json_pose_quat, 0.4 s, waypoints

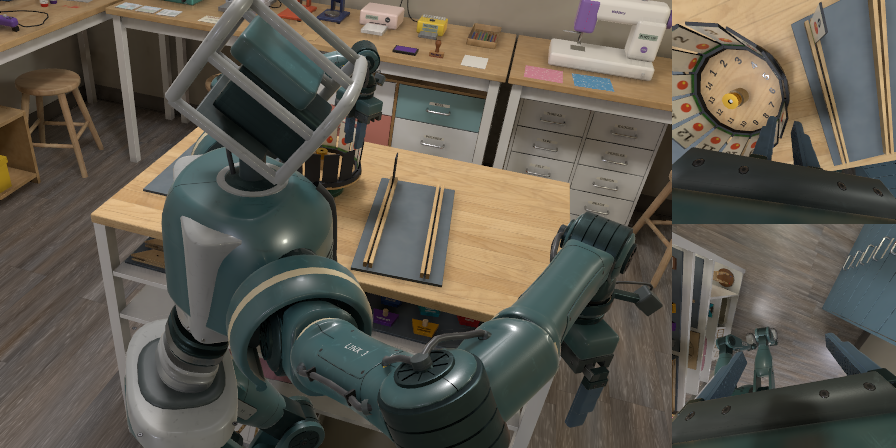R 342 -337 254, 0 0 -100, 0 -100 0, 110. L 367 504 174, -2 5 -100, 43 -90 -5, 22. Base. Camera -116 -772 835, 28 78 -55, 95 -29 7
{"right": {"position": [0.342, -0.337, 0.254], "rotation": [0.000, -1.000, 0.000, -0.001], "gripper": 0.110}, "left": {"position": [0.367, 0.504, 0.174], "rotation": [0.025, -0.975, -0.222, 0.003], "gripper": 0.022}, "base": [0.000, 0.000, 0.000]}

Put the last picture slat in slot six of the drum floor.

{"right": {"position": [0.343, -0.337, 0.254]}, "left": {"position": [0.457, 0.535, 0.180], "rotation": [0.003, -0.903, -0.430, 0.000], "gripper": 0.019}}
